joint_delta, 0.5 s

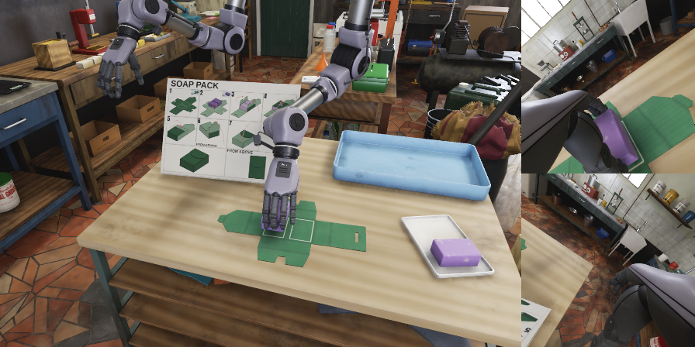R joints 12 3 108 17 -86 -21, 521 -239 1125, 0 0 -100, 90 43 0, 96, tips 15 -12 123, 26 105 124, 5 106 125, -16 106 122, -40 102 103. L joints -5 -5 79 -34 -46 50, 428 288 908, 0 0 -100, -83 -56 0, 80, tips 15 -1 125, 25 -95 126, 5 -96 125, -15 -96 122, -37 -90 109. Torso joints 713. Base. Camera 936 801 1467, -57 -63 -53, -74 68 -1

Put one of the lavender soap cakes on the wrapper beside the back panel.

Rt500500500i500500500r500500500 L506499463476520538486t503471499i499517501m500508500r500504500l500500500 B500500500
